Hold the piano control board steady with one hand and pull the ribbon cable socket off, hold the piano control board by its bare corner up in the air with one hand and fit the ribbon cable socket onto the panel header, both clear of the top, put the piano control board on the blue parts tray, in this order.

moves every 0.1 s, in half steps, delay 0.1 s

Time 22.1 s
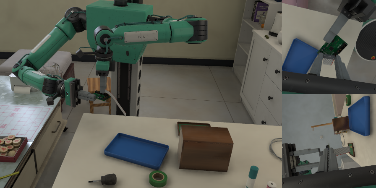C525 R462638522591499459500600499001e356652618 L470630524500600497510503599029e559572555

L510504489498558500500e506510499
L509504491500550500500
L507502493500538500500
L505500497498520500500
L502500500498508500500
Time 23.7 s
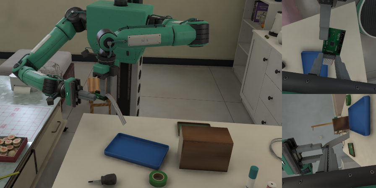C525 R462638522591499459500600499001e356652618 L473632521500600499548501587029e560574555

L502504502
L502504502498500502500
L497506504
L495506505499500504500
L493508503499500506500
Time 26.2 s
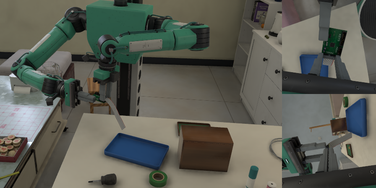C525 R462640522591502458498600500001e355650618 L472637521495600498549504587029e563578555

L502500502501500496500
L500492502506500489500
L501486504506500489500
L503486507503500492500e480488497
L501488504503500496500e490488500
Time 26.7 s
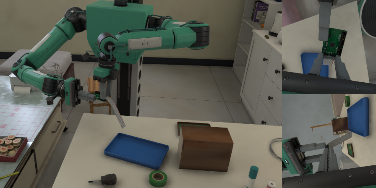C525 R462638522591500458500600500001e356651618 L473634521500600499549501587029e560575555

L502490502e492496499
L500492502
L500498502
L500502502
hold
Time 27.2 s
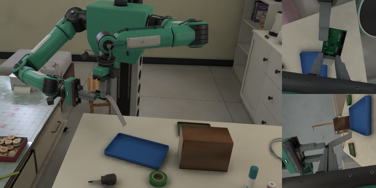C525 R462638522591499459501600499001e356652619 L473634521501600500549500587029e560575555

hold
hold
L501498504500500500533
hold
hold
hold
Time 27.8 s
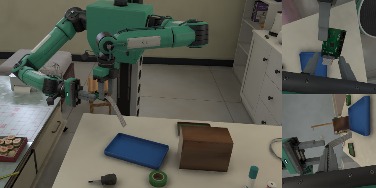C525 R462638522591499459500600499001e356652619 L473634521500600500549500587059e560575555

L498500502
L495504507
L492510513
L490514515498500498500
L490512513
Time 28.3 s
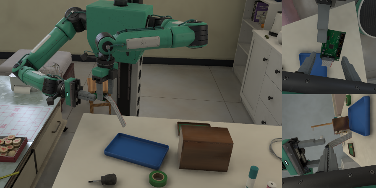C525 R462638522591499459500600499001e356652618 L472636523501600500549500587062e559576554

L494508509
hold
L502500502
L500498502500498500460
L500498502500498500460
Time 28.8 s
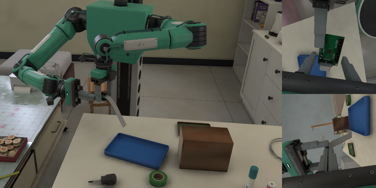C525 R462638522591499459500600499001e356652618 L471638524501600499549500587062e558576554

L500498502500500500460
L502498502500500500490
L502498502500500500490
L500498502500500500490
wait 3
L502498502
hold
hold
R500498502500500500521
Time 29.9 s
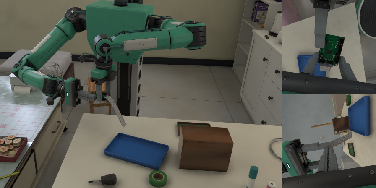C525 R462638522591499459500600500001e356652618 L470638524501600499548500588049e558576554

hold
hold
hold
hold
R491498507 L506498501
R478498513 L512498498
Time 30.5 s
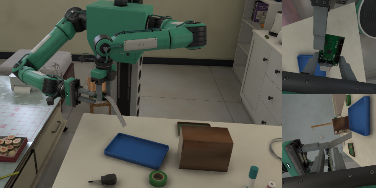C525 R461638522591499459500600500022e356652619 L471638524501600499548500588049e558576554

R460498520 L523498494500492500500
R449498524e469498531 L534498491500480500500
R443498527 L543500487500464500500e529496509
R445498530 L547500483500452500500e533494511
R451498527 L550500482500446500500
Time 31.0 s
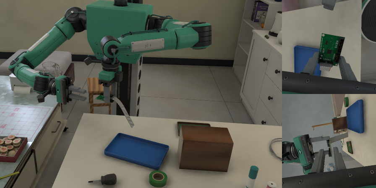C525 R450638528591500458500600500022e349651626 L479638521501600500531500595049e563576556

R460498520 L550500482500444502500
R476498512 L550504482500444502500
L550506482500444500500
L548510481500444500500e525502510
L545512483500444500500e523500510
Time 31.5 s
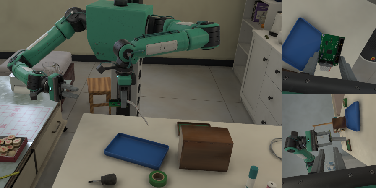C525 R443638531591499458500600500022e344652633 L493640515501600500475500597049e574577559

L543514483500444500500e525506510
L543518483500444500500e521510507
L541522482500446500500e517510507
L542524480500446500500e517512507
L536526479500450500500e512512504
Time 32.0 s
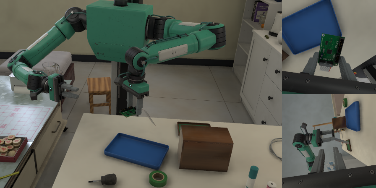C525 R443638531591499459500600500022e344652632 L504645510500600500431500573049e580578562

L530530478500454500500
L520538479500460500500
L514544476500466500500
R500498502 L504548474500474500500
L497552471498480500500
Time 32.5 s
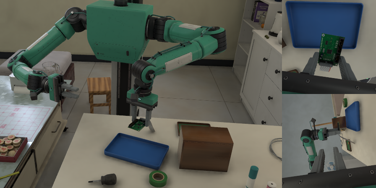C525 R443638531591499459500600500022e344652632 L509656503500600501410500545049e580583561

L491554470498486500500
L487558469500488500500e459526479
L488552474500490500500
L489542478498492500500
L494524487
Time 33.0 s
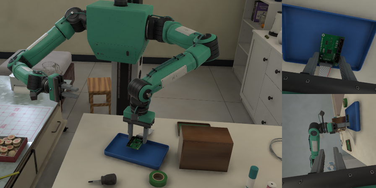C525 R443638531591499459500600500022e344652632 L506670495501600501406500535049e572590557

hold
hold
hold
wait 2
L500500502
L500504500
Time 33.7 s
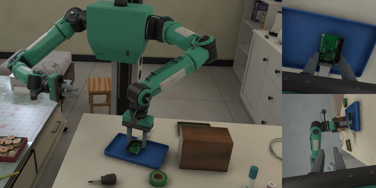C525 R443638531591499459500600500022e344652632 L506672495501600500406500534049e571591556

L500506500500500502500
L500508500
L500508500
L500508500
L498506500
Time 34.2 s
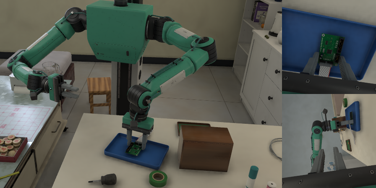C525 R443638531591499459500600500022e344652632 L506674494500600500406500534049e571592556

L500504502
L500504502
L500504502
L500502502
L500504502
L500498502
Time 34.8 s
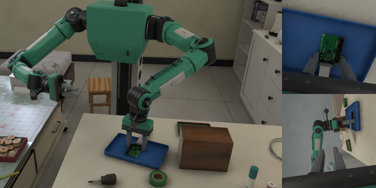C525 R443638531591499459500600500022e344652632 L506675494500600500406500534049e570593556

hold
hold
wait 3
L500498502500500500510
L500494502500500500511
L500480502
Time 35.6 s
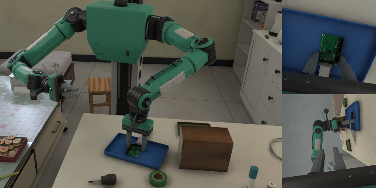C525 R443638531591499459500600500022e344652632 L506675494500600500406500534060e570593556

L500464502500500500508
L501444504
L503428509
L504416513e511460508
L503414517e509458508
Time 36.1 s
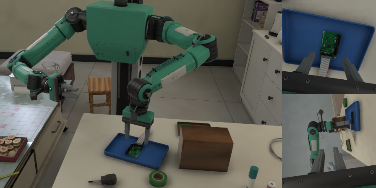C525 R443638531591499459500600500022e344652632 L506663495500600500406500534068e573586558

L501424516
L502442512
L503468507
L501488504
hold
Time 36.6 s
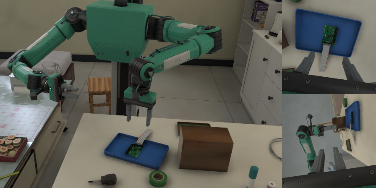C525 R443638531591499459500600500022e344652632 L506648498500600500406500534068e576581559

hold
hold
hold
hold
hold
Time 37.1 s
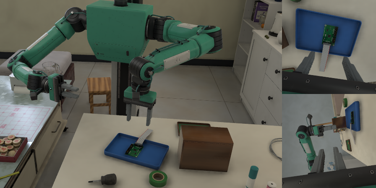C525 R443638531591499459500600500022e344652632 L506648498500600501406500534068e576581559

hold
hold
hold
hold
hold
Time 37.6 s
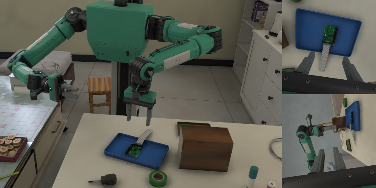C525 R443638531591499459500600500022e344652632 L506648498500600501406500534068e576581559

done
